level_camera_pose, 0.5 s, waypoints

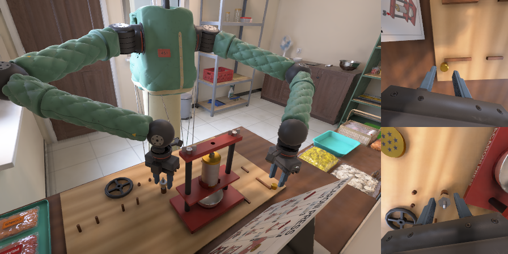R -84 516 509, 0 100 0, 90 0 -43, 43. L 343 518 539, 0 100 0, -33 0 95, 39. Base. Camera 571, 1 49 87, 100 -3 0
R479629377500600500590500457043 L586629385500600500467500595039 B500500500

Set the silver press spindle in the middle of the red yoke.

R479629377500600500590500457002
